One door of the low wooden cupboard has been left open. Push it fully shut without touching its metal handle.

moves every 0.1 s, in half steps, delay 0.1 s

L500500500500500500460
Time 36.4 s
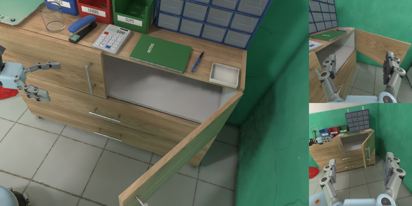C552 R455620202542507591590511458104e366582182 L438633365600506497497499400104e321583393

L511500497500496506460
L529500494499492516460
L543500484497492522460
L547498471494494525460
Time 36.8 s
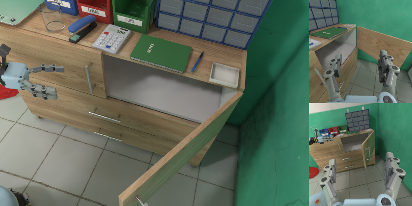C552 R455620202542507591590511458104e366582182 L442633364599514501501499400077e323584393

L548496467492494527460
R498498499 L552496468493494527460
L558498470495492530460
L560498469494492534500
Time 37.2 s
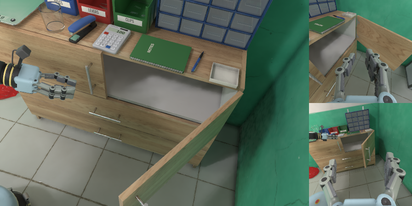C552 R455620202542507591590511458104e366582182 L454633357594533505507495400020e332588391

L566500464491494535500
L571498460490496537500
L575496456492498537500
L576492453492498537500
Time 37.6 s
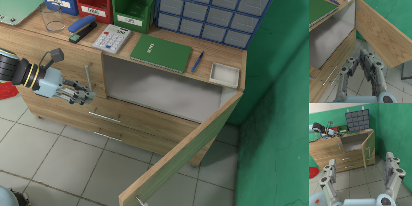C552 R455620202542507591590511458104e366582182 L469632349582557506514492401000e348597382

L578492453492498537500
L582492454490498537500
L572490458492498533500
L558486462493500527500
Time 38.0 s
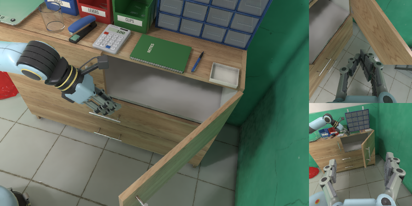C552 R455620202542507591590511458104e366582182 L487631339563578503517490402000e373602363

L536488474495500517500
L514494490498500506500
hold
hold
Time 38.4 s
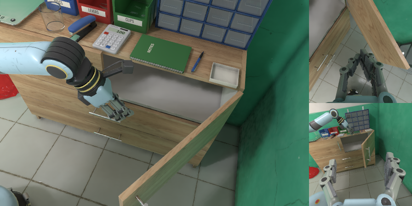C552 R455620202542507591590511458104e366582182 L493630335554584501518490402000e387599352

hold
hold
L500498500
R500502500
R500506500e500508500 Le501506503
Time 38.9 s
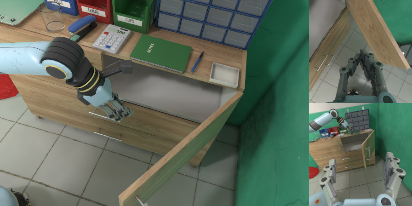C552 R455620202542507591590511458104e366582182 L493630335554584501518490402000e387599352

R499510502e496520501
R497516501e496526501 Le505514504
R500518500e497526501 L500494500e506514506
R500524500e496532501 Le506518506
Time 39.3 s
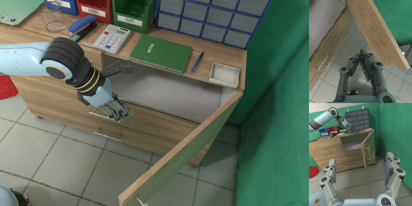C552 R455623202542507591590511458104e366585182 L493630335554584501518490402000e388601353

R500526500e496536501 Le508522507
R498528499e496540501 Le511524506
R498532499e496544501 Le513526506
R500536500e496548501 Le513528506
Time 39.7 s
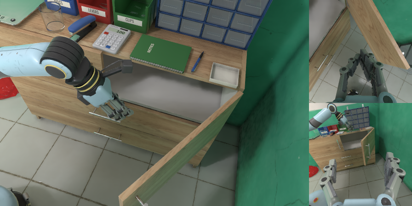C552 R455629202542507591590511458104e365593182 L493629335554584501518490402000e389605354

R500538500e496552501 L500498500e515530507
R500538500e494554500 Le517530507
R498540499e496554501 Le517530507
R498542499e496552499 L500496500e518530508
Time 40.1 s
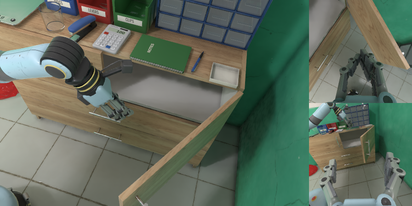C552 R455638202542507591590511458104e364604182 L493629335554584501518490402000e392612356

R500544500e498550499 Le518528508
R500544500e498550499 Le519528506
R500542500e497550501 Le519528506
R498544499e496552501 Le519528506
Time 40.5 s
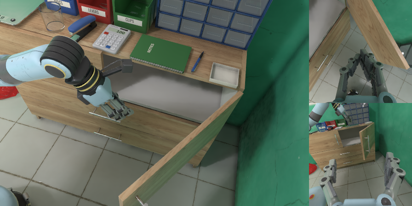C552 R455648202542507591590511458104e364615182 L493629335554584501518490402000e396619357

R497544501e496552501 Le521528507
R500540500e496552501 L500500500e522526505
R500538500e496552499 Le522526505
R500536500e494554500 Le522526505
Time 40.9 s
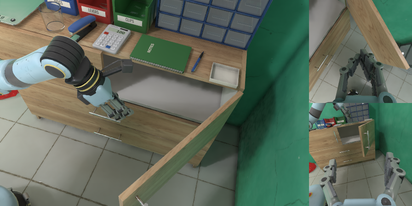C552 R455657202542507591590511458104e363626182 L493629335554584501518490402000e400625358

R500534500e494554500 Le522526505
R500530500e492554499 Le522526503
R500528500e494550500 L500500500e520522502
R498524499e496538499 Le516518501
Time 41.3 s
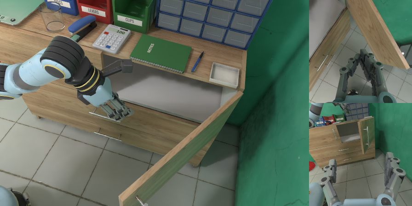C552 R455665202542507591590511458104e361638182 L493629335554584501518490402000e405630359

R498520499e498528499 Le512514502
R499516502e500522500 Le510510501
R499514502e500518500 L500502500
R500508500e500512500 L500502500
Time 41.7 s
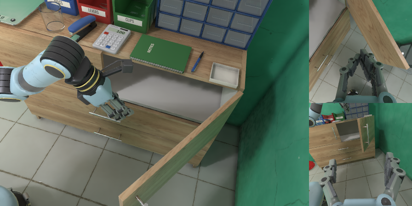C552 R455669202542507591590511458104e361645182 L493629335554584501518490402000e408634360

Re500506500
hold
hold
hold
L526504477499502504500
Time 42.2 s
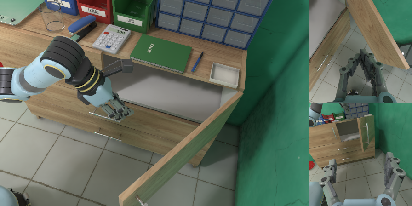C552 R455670202542507591590511458104e361647182 L493629335554584501518490402000e409634360

L557508453498502506500
R500502500 L575508436498504508500
L579506429498504508500
L580506427498504506500
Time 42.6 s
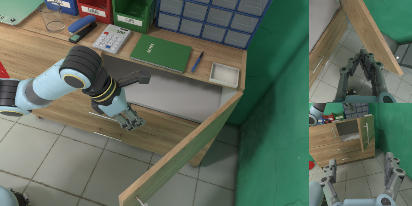C552 R455670202542507591590511457104e360647182 L504631327550586499517489402000e417633345

L579512424498504506500
L578522426499504504500
L575530429499504502500
L569542436499504502500
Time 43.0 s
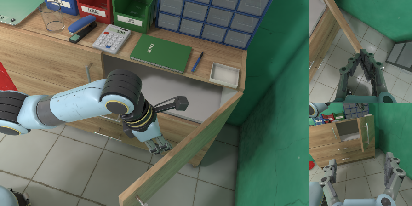C552 R455670202542507590590511457104e360647182 L521634311545589496515489402000e427621326

L558552443
L540564458501502498500
L522572476501504498500
L500564500500502500500
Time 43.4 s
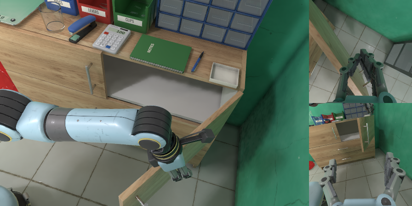C552 R455670202542507591590511457104e360647182 L534646299543590496513489401000e432607316

L485546520499500502500
L473528533501500503500
L467514538501500504500
L460508540501500504500
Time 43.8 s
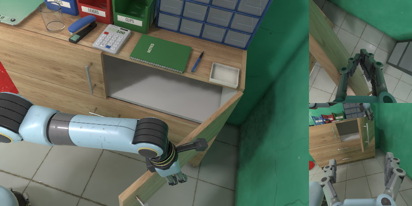C552 R455670202542507591590511458104e360647182 L532656302542591496512490401000e430613318

L456504545501500504500
L448502557503498505500
L444498572505496506500
L440500584504496508500
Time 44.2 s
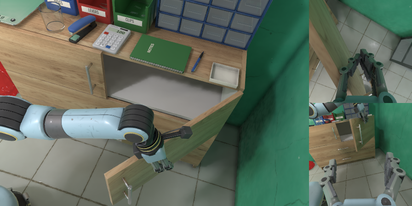C552 R455670202542507591590511458104e361647182 L522657312539592497513491401000e424626326

L442500591506496506500
L446502596506496506500
L452502598509496505500
L457504602510494503500
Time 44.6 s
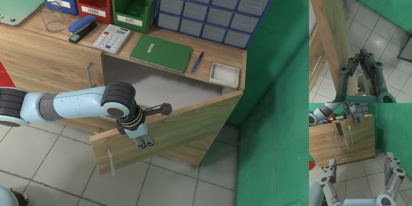C552 R455670202542507591590511458104e361647182 L510657331536593502516496401000e417634341

L465504604511494504500
L472504609513492504500
L476502608514492502500
L483504608515492499500
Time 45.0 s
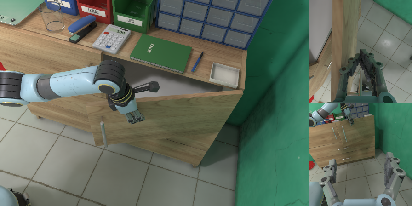C552 R455670202542507591590511458104e360647182 L502658353533594512520505402000e410634358

L491502608518492497500
L498502606520492498500
L503502602520492496500
L508502593521492494500
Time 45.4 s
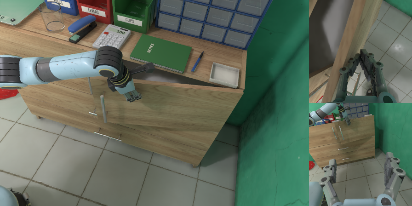C552 R455670202542507591590511458104e360647182 L500659377533591525526517405000e405631370

L510502581519494491500
L512502562517494493500
L510500549514496494500
L506500533510498495500
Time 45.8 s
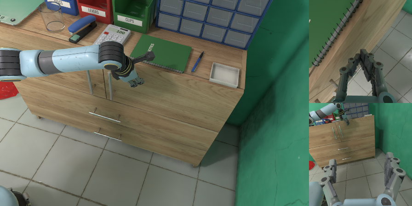C552 R455670202542507591590511458104e360647182 L502660396536584540532529410000e404628375

L503500522506498495500
L505500518505498497500
hold
hold
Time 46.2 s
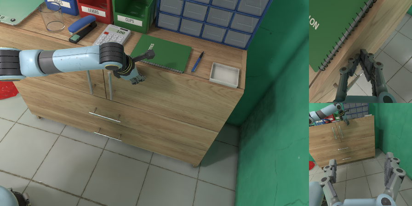C552 R455670202542507590590511457104e360647182 L503660397537582543533531411000e403629375

hold
L495494490501500498500
L486486458496502499500
R498498499 L478482416491504501500
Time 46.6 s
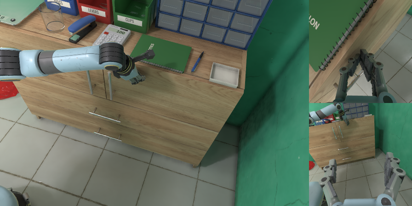C552 R455670202542507591590511458104e361647182 L502660397538582543533531411000e403629375

R497500495 L474480397491504503540
R497500495 L472480390491504503540
L473478395491504503540
L475482412491504503540
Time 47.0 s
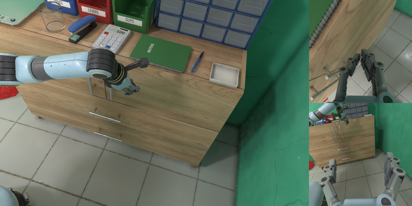C552 R455670202542507590590511457104e360647182 L497656378538585537530526408009e402633372

L481486435493502502540
L489492463495502503540
L497496484497502501540
L499500496498500499540
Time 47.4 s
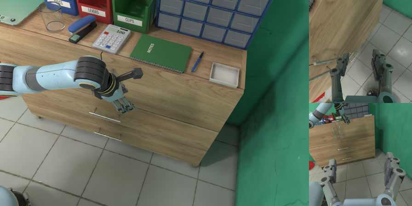C552 R455670202542507591590511458104e360647182 L492653364537587532528522407071e402637366

hold
L500498500
hold
hold
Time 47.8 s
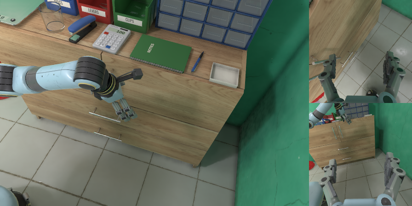C552 R455670202542507591590511458104e360647182 L493653363538587531528522406104e402637366

hold
R499498497
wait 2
R499500502
hold
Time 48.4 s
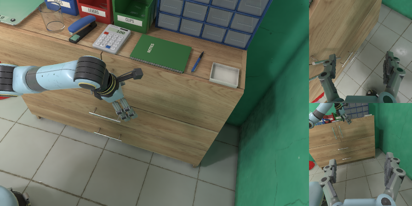C552 R455670202542507591590511458104e360647182 L493653363538587531528522406104e402637366

hold
hold
hold
hold
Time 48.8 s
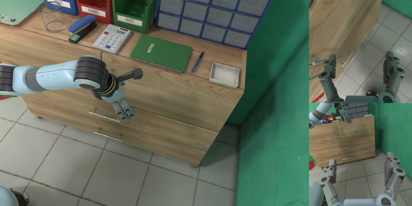C552 R455670202542507591590511458104e360647182 L493653363538587531528522406104e402637366

hold
hold
hold
hold
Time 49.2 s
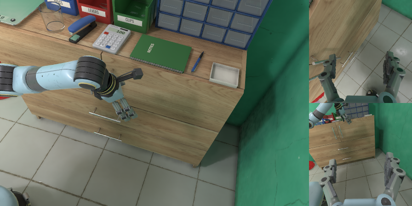C552 R455670202542507591590511458104e360647182 L493653363538587531528522406104e402637366

done
